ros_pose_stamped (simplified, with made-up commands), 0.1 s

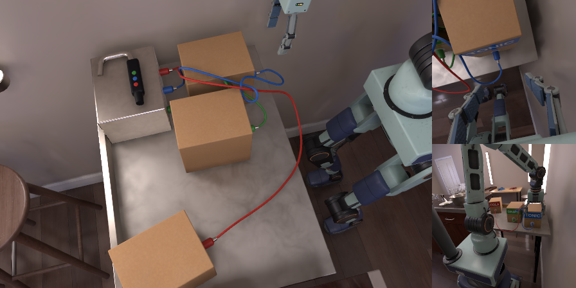R 328 -253 1049, 14 0 -99, -2 -100 0, 90. Base. Camera 638 401 1853, -7 -42 -90, -97 25 -4
pose: {position: {x: 0.3283, y: -0.2535, z: 1.0490}, orientation: {x: 0.997, y: -0.011, z: 0.071, w: 0.000}}
gripper: {position: 0.0899}
base: {forward: 0.0000, left: 0.0000, turn_left: 0.000}

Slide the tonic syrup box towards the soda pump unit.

finished: true
